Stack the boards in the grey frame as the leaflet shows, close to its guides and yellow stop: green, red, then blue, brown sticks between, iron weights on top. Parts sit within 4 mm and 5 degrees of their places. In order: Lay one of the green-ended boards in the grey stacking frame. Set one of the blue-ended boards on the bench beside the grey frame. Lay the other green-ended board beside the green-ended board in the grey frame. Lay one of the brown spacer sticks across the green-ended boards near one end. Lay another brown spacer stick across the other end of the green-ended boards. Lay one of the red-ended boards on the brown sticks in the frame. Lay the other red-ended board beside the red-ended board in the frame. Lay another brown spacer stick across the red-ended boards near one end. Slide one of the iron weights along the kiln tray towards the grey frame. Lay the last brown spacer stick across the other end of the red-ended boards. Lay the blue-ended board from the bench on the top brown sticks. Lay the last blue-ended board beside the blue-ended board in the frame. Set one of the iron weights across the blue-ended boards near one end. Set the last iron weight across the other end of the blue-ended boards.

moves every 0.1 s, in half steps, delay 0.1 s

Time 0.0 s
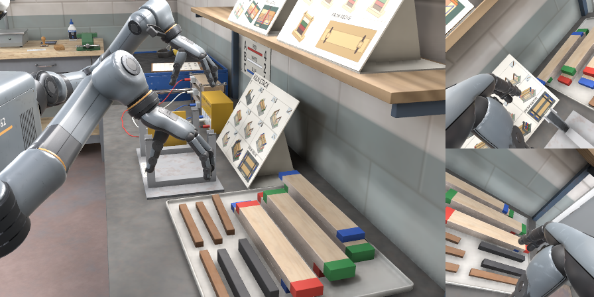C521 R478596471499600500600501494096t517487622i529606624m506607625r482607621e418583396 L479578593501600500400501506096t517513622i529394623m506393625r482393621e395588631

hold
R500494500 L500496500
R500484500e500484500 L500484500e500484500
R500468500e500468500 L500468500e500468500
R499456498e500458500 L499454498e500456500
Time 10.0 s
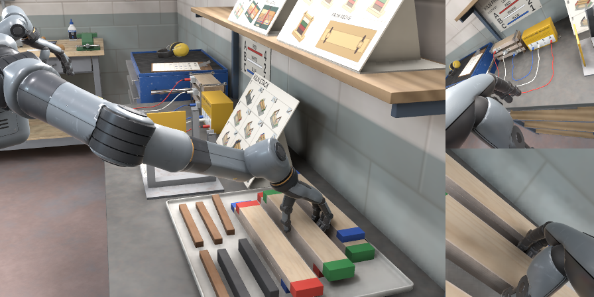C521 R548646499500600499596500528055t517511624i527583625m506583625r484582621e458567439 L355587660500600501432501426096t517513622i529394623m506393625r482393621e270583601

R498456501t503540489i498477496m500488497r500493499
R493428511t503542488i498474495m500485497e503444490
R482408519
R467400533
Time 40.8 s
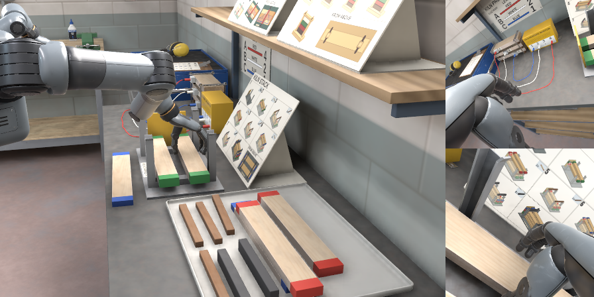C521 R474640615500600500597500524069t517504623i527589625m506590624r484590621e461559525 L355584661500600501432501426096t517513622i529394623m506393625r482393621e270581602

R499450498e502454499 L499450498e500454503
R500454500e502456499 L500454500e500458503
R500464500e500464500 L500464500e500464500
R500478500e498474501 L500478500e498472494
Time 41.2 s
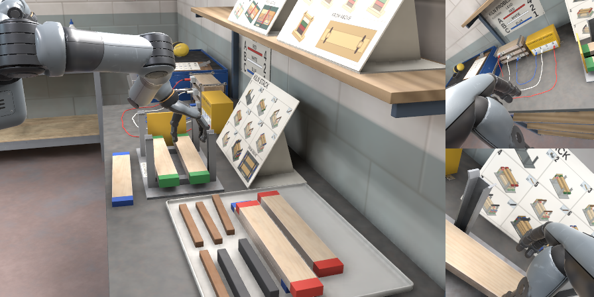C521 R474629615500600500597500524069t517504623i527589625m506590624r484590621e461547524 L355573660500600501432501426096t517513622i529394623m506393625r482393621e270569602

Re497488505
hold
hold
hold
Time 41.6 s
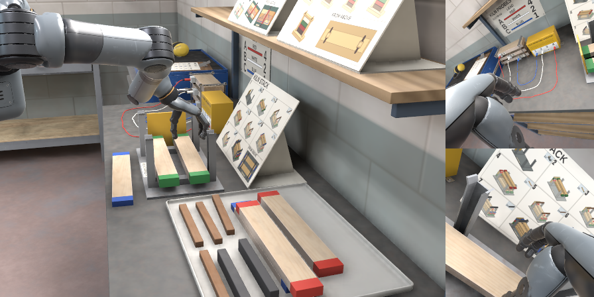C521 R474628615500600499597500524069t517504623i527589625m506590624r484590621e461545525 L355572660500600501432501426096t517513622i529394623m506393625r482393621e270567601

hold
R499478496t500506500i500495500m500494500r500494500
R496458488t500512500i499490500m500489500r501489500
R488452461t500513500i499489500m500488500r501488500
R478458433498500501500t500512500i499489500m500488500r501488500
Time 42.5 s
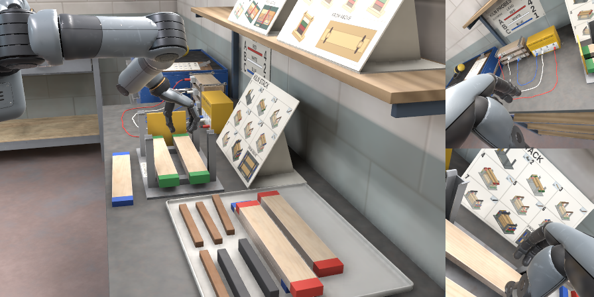C521 R469617596501600498597500524033t517522624i526572625m506571625r485571621e470535509 L355572660500600501432501426096t517513622i529394623m506393625r482393621e270567601

R507520395492500499500m500498500
R513528393492498499500t501512498i499492498m500496499
R514532398492498499500t500501500i500498500m500499500e509494427
R514536398492498499500t499500500i500501500e501494433
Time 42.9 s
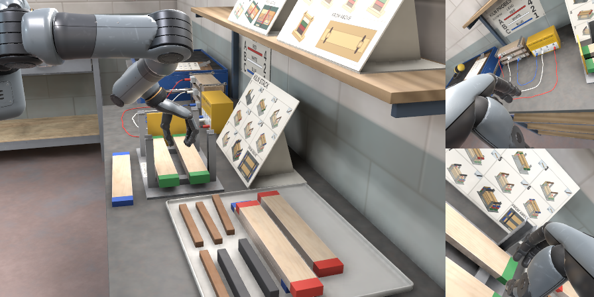C521 R470621569503600492597500526022t517528623i525566624m506568624r485569621e474533488 L355572660500600501432501426096t517513622i529394623m506393625r482393621e270567601

R512538402492498499500t499496501e500498434
R509542401492500499500m500501500e498502436 L500500500
R509546401490500497500e496506440
R509548404493498498500e491506443
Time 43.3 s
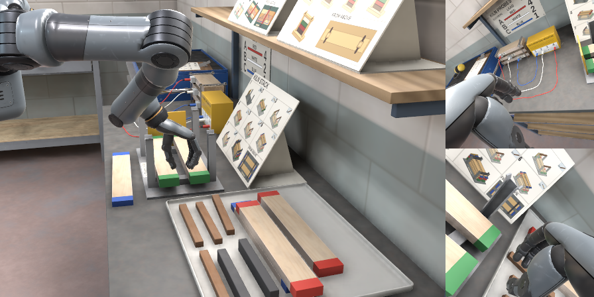C521 R473630547504599486596500526027t517525624i525569625m506568624r485569621e474534474 L355572660500600501432501426096t517513622i529394623m506393625r482393621e270567601

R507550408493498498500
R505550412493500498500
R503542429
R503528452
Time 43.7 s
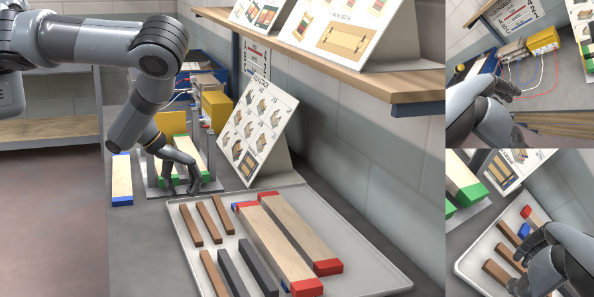C521 R474641527506598481596500527027t517525624i525569625m506568624r485569621e471535463 L355572660500600501432501426096t517513622i529394623m506393625r482393621e270567601

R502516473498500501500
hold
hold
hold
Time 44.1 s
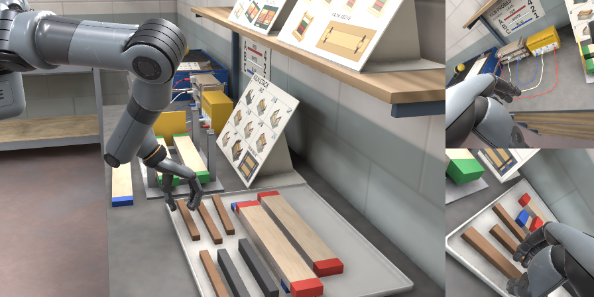C521 R474644522505598480596500528027t517525624i525569625m506568624r485569621e471536461 L355572660500600501432501426096t517513622i529394623m506393625r482393621e270567601

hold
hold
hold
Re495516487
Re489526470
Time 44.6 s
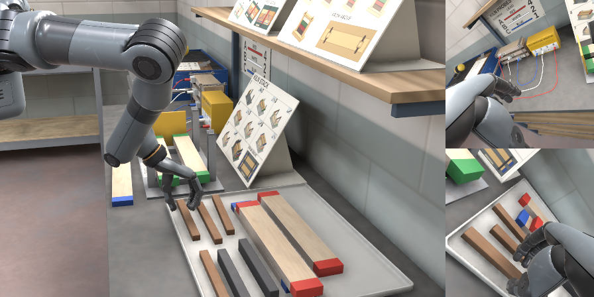C521 R474644522505598480596500527027t517525624i525569625m506568624r485569621e471536461 L355572660500600501432501426096t517513622i529394623m506393625r482393621e270567601

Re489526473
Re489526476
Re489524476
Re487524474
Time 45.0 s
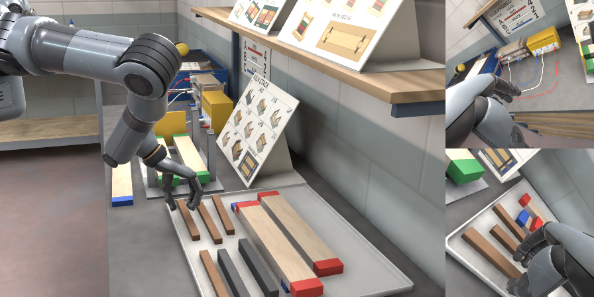C521 R474644522505598480596501527027t517525624i525569625m506568624r485569621e468542454 L355572660500600501432501426096t517513622i529394623m506393625r482393621e270568601

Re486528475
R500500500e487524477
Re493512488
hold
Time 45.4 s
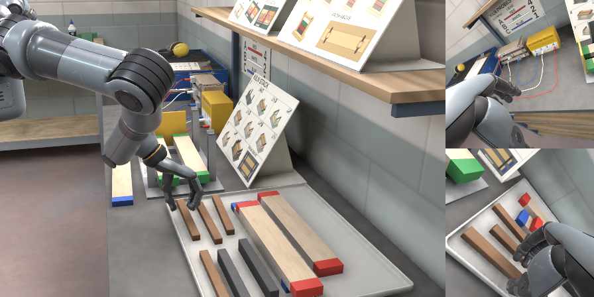C521 R475643522505598480596501527027t517525624i525569625m506568624r485569621e466547450 L355572660500600501432501426096t517513622i529394623m506393625r482393621e270567601

hold
R495500516
R491500530
R490500533500500497500
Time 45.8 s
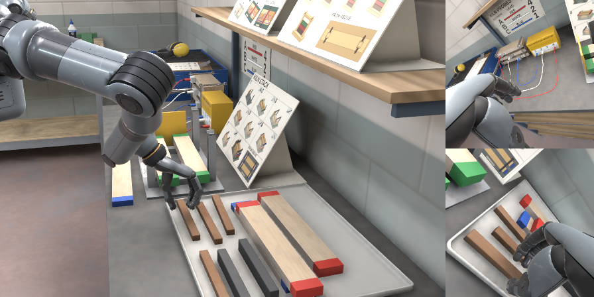C521 R474644524505598480596500528027t517525624i525569625m506568624r485569621e466548451 L355572660500600501432501426096t517513622i529394623m506393625r482393621e270567601

R491500530
R495500519
hold
hold
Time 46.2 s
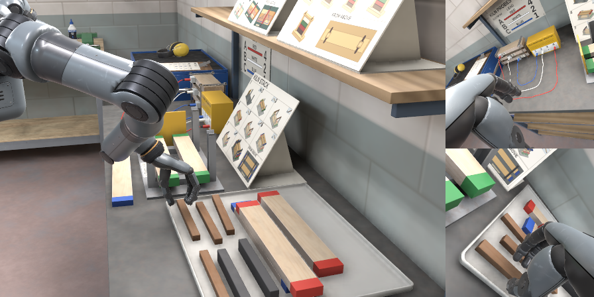C521 R472644530506598480596499528027t517525624i525569625m506568624r485569621e467552456 L355572660500600501432501426096t517513622i529394623m506393625r482393621e270567601

hold
R499510498498500501500
R499520498498498501500
R500524500
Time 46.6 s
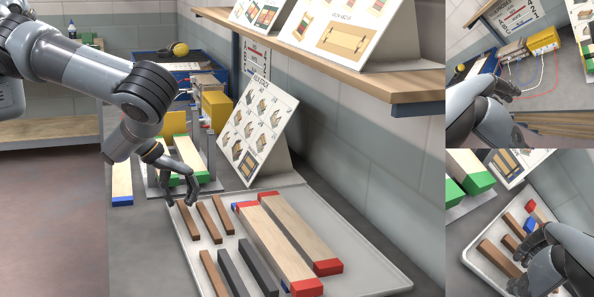C521 R472646529506598480596500528027t517525624i525569625m506568624r485569621e467554456 L355572660500600501432501426096t517513622i529394623m506393625r482393621e270567601

R500520500
R496512498501500502500
R491506495
R488506494
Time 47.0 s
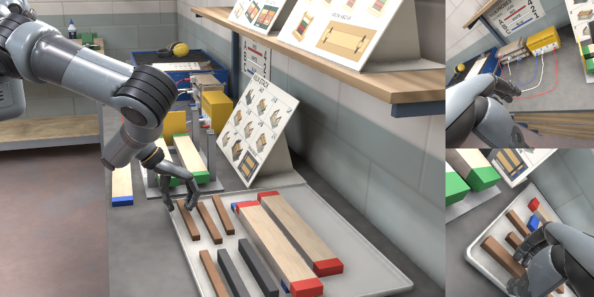C521 R472648529506598480596500528027t517525624i526569625m506568624r485569621e466555456 L355572660500600501432501426096t517513622i529394623m506393625r482393621e270567601

R488506494
R492498496
R498488497i500498500
R512486503
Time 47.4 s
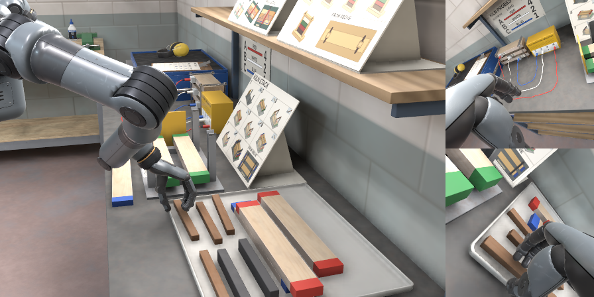C521 R470647529506598480596500528027t517525624i526569625m506568624r485569621e466554455 L355572660500600501432501426096t517513622i529394623m506393625r482393621e270568601

R523490507
R519494505
hold
hold
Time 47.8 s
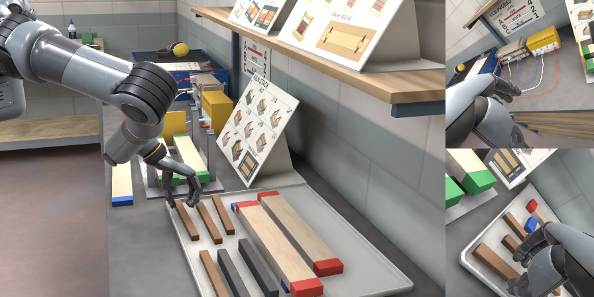C521 R474646530505598480596501528027t516525624i525568625m506568624r485569621e467553456 L355572660500600501432501426096t517513622i529394623m506393625r482393621e270567601

hold
R502506499499498498500t500503500i500499500r500498500
R503514498499496498500t501507498i500496499m500499499
R503522498500496500500t500502500i500499500m500499500
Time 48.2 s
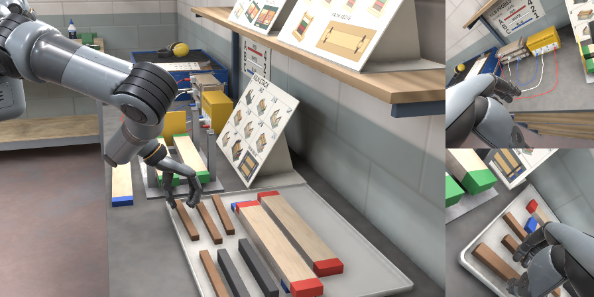C521 R474647529506598479595500530024t517527623i525567625m506568624r486568621e467554456 L355572660500600501432501426096t517513622i529394623m506393625r482393621e270567601

R502522499t500499500m500499500
R500518500
R500514500
R500508500
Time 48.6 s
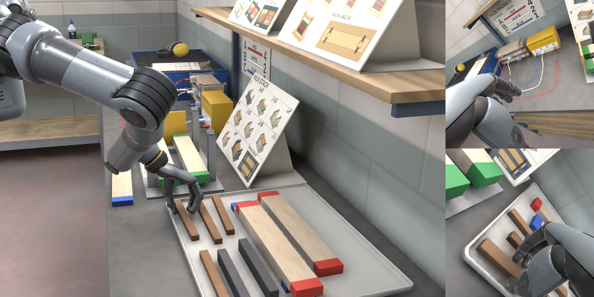C521 R474651529506598480595500531024t517527623i525567625m506567624r486567621e466556456 L355572660500600501432501426096t517513622i529394623m506393625r482393621e270567601

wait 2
Rt500502500i500497500m500498500r500497500
R500502500t500504500i500495500m500496500r500495500
Rr500495500
Rt500504500i499495500m500496500r500495500
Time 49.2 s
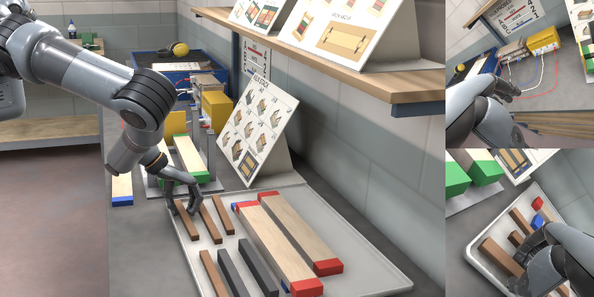C521 R474652529506598480595500531020t517528623i525565625m506566624r486565621e466556456 L355572660500600501432501426096t517513622i529394623m506393625r482393621e270567601

Rt500499500i500499500m500496500r500495500
Rt501506499i500495499m500499500
Rt503522493i499488496m500496498
R499496498t505536484i498480492m500492496r500495498
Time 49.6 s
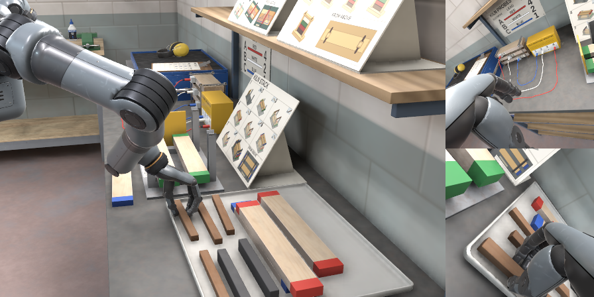C521 R474652529506598480595500531017t517529624i525562625m506563625r486559621e466556456 L355572660500600501432501426096t517513622i529394623m506393625r482393621e270567601

R500480500t505539480i498478490m500490495r500494498
R500460503t505539481i498476489m500488495e506472495
R502436516500498500500t505537482e509464498
R503422536500494500500i498475489r501493497e509468505
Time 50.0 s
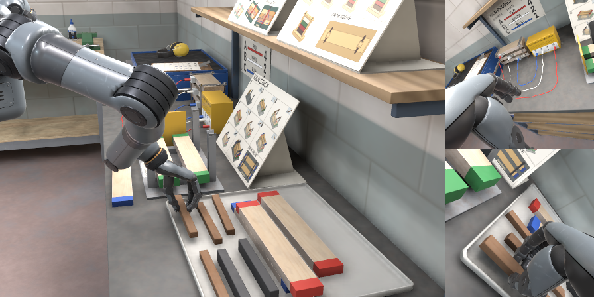C521 R474646530506598480595500531014t517533623i525562625m506563624r486559621e467552456 L355572660500600501432501426096t517513622i529394623m506393625r482393621e270568601

R504422560499486498500e513476520
R503432576499476498500e515484532
R502442580499468498500e513486530
R499446577499464498500e512484531
